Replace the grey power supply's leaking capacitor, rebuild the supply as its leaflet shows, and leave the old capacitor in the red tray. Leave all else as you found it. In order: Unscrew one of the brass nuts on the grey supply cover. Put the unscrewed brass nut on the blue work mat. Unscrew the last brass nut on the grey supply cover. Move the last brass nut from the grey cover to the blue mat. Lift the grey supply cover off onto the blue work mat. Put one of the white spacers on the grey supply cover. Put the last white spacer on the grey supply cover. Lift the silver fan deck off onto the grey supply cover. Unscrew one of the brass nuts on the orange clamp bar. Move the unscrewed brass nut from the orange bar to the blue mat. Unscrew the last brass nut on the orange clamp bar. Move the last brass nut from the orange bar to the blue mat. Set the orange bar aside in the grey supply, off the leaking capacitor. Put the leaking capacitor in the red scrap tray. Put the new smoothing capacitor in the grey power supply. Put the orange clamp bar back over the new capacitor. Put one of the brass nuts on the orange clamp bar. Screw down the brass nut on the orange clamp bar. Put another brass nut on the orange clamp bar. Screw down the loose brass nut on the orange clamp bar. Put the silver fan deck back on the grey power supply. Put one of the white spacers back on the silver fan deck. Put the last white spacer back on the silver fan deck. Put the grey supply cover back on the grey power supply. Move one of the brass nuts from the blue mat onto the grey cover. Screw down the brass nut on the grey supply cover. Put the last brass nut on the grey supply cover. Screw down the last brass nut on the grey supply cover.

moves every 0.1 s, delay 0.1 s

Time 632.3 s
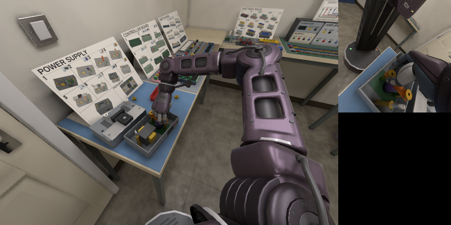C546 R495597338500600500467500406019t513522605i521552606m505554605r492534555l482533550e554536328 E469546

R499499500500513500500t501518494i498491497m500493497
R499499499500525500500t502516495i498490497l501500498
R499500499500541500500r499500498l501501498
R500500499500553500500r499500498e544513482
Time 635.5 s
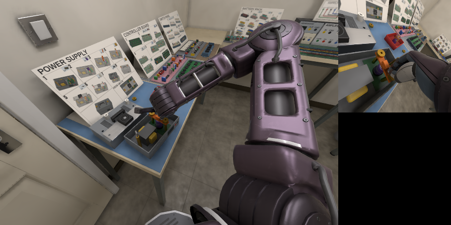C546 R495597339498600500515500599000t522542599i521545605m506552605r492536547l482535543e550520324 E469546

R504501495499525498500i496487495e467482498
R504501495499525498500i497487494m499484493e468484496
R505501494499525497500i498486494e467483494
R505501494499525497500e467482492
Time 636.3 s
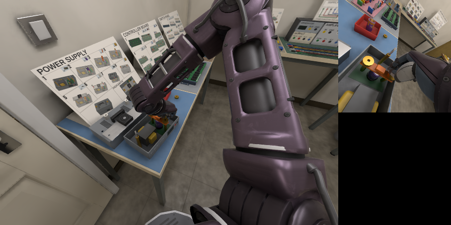C546 R495597339499600501566500575000t524542600i525546606m505553606r492536547l482535543e530508320 E469546

Rt493514493
R500499498500500500500
R499499498
hold
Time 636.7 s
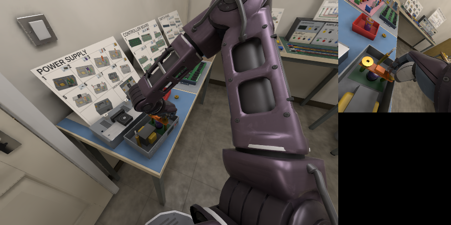C546 R495597339498600501566501575000t523542600i525546606m508551606r492536547l482535543e531508320 E469546

hold
hold
R499499498500500500500
hold
Ri492486494
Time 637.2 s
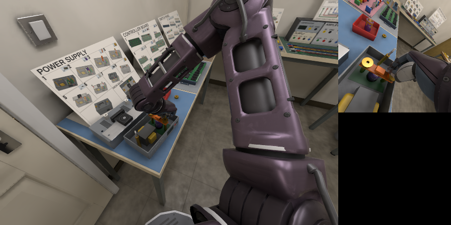C546 R495597340497600501566501575000t522542600i525546606m507550606r492536547l482535543e531508320 E469546

Rt494513492i492487495m497485493
Rt496512492
R499500495499500498500t495508494i497489496m497487494r500500501l500499500
R499501492499501497500t494493500i501499499m499496497r500499503l500500502
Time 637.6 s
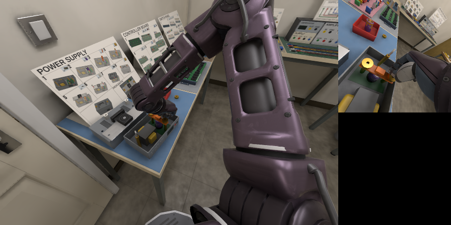C546 R495597340497600501566501575000t520543599i519548606m507550606r492536547l482535543e531508320 E469546

R499501491t492479504i502510501m500506500r500498507l501497504
R499501492499500498500t492474505i501513501m500508500r500499505l500499504
Rt492471506i500511500m499506499
Rt494474506i500505500m499503499r500500502l500500501
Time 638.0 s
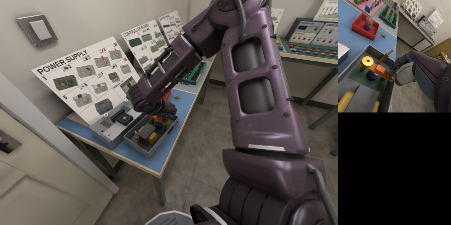C546 R495597339499600501567500574007t516536598i521555607m507557606r492534552l482533546e530508320 E469546

R501503499499499499500t495477505i500501499m498502499r500500503l501499503
R500500500500497499500t500498502i500499500m499500500
R500496499500481499500t502506500i500499499m500499500
R500493499500459499500t502509499e539503500
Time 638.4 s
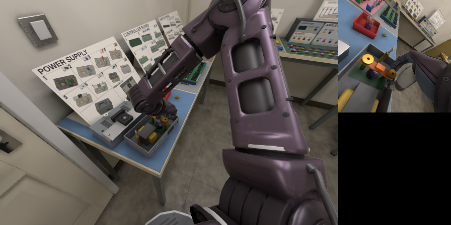C546 R495597338500600500564500577035t511512605i520560607m505560605r492534555l482533550e531508320 E469546

R501493499500443500500i500499499e563514501
R501496499500437501500t500503500e577528500
R500499498500437501500t500502501e583545497
R499500498500439500500e580559492
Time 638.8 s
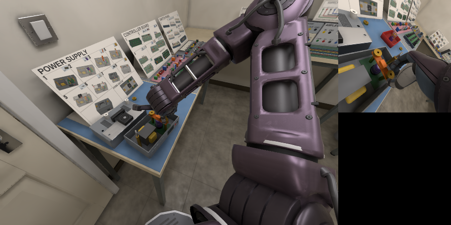C546 R495595338500600499492501600027t512519604i520559606m505559605r492534556l482533550e559518320 E469546

R500500499501444500500e566556486
R500499501501448501500
R499499500501451501500e530527486
R499499500501452500500e519525492
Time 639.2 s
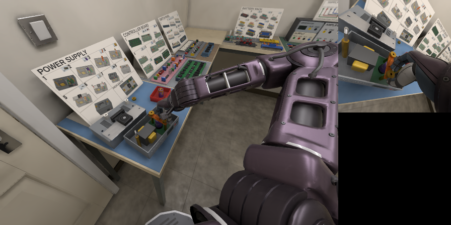C546 R495595338501600499432501574026t512520605i520559606m505559605r492534556l482533550e576532316 E469546

R499500500501453500500e510525498
R500500501500454500500e502522503
R500500500500450500500
R499500499500447500500
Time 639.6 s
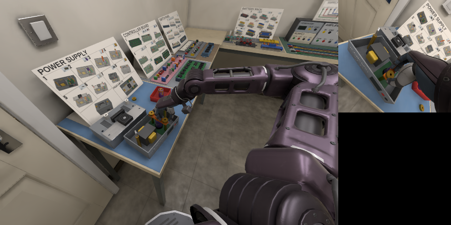C546 R495595338501600500401501510026t512520605i520559606m505559605r492534556l482533550e579542316 E469546

R498500499500442500500
R498501499500438500500
R499502498500441501500
R499504498500448501500e461498519
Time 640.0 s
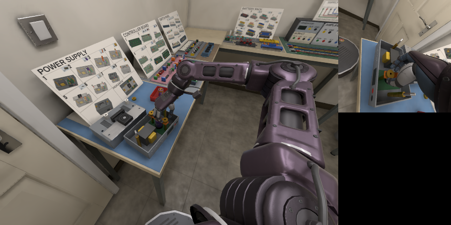C546 R495596339501600500416501445026t512520605i520559606m505559605r492534556l482533550e570543322 E469546

R499506498500454500500e459483515
R499504499500466500500e465473509
R499501499500483500500e481480503
hold
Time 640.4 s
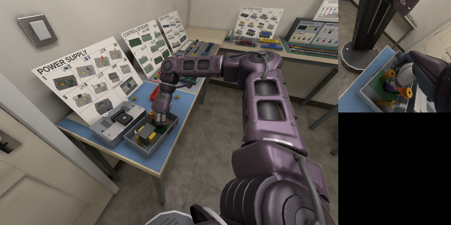C546 R495598338500600500465500406026t512520605i520559606m505559605r492534556l482533550e555538328 E469546

hold
hold
Rt500506500i500494500m500495500
R499500499501501500500
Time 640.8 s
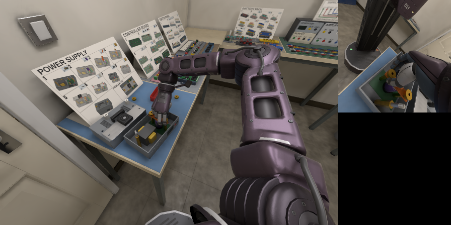C546 R495598338500600500468500405026t512520605i520558606m505558605r492534556l482533550e554536328 E469546

R500500499i500494500m500495500
R500499499500502500500t500500499i499499499m500495500
Rt501507498i499496499m500498499
R500500499500502500500t502518494i498491497m499494497r500500498l500500499
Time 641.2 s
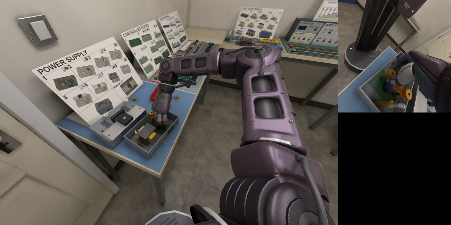C546 R495598338500600500467500406019t512523605i521554606m505554606r492534556l482533550e554536328 E469546

Rt503528490i498486496m499489495l500500498
R500499499500502500500t504530488i498485495m499487494r500500497
R499499499500503500500l501500498
R499499498500506500500t505528488r500500498l501501498
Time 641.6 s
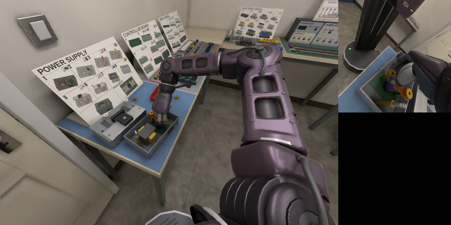C546 R496598338500600500464500407015t511525604i521553606m505553605r492534553l482533548e555536328 E469546

R499499498500510500500r500500498
R499499498500513500500r500500498l500500498
R499499499500510500500
Rt507528488r500500498l500500498
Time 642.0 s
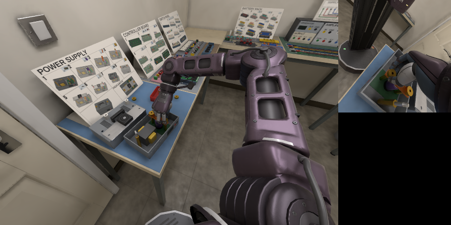C546 R495598338500600500452500412015t510525604i521553605m504553605r492534551l483533546e558537327 E469546

hold
hold
R499499498500509500500t508528488i496485494r499501498l500501499
R499499498500519500500
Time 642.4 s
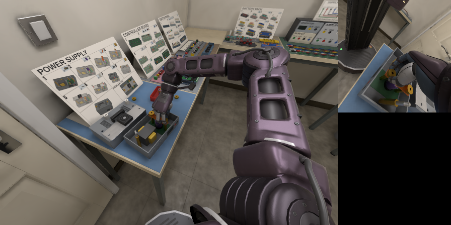C546 R495598338500600500450499413015t510526604i522553605m504553605r492534550l483533544e558537327 E469546

R499499498501524500500
R500499498500524500500e522507491
R500499498500524500500t511528488r500501499l500501499e522511491
R500499498500524500500
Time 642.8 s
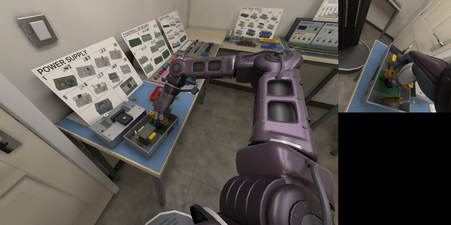C546 R495598338500600500426500433014t507526604i521552605m504552604r491535548l482534544e567539324 E469546

R500499499500524500500
R499499499500495500500t515528488r500501499
hold
R499500498500489500500
